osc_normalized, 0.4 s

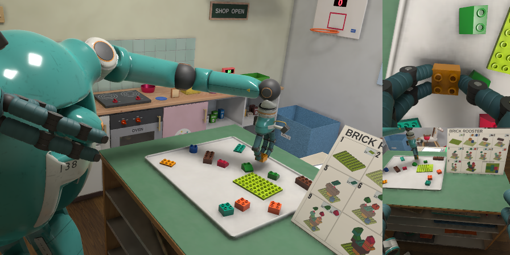R 338 -285 412, 48 75 -46, 85 -53 2, 126, tips 0 -75 146, 12 74 147, -12 74 147. L 537 492 59, 3 4 -100, -37 -93 -5, 25, tips 0 21 145, 12 -22 146, -12 -22 146. Base. Camera 614 -641 591, -27 89 -38, 95 31 6

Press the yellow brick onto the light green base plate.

[0.000, 0.000, 0.000, 0.000, 0.000, 0.000, -1.00, 0.000, 0.000, 0.000, 0.000, 0.000, 0.000, 0.000, 0.000, 0.000, 0.027, -0.524, 0.024, -0.017, -0.013, -0.184, 0.84, 0.000, 0.000, 0.000, 0.000, 0.000, 0.000, 0.000, 0.000, 0.000, 0.000, 0.000, 0.000]
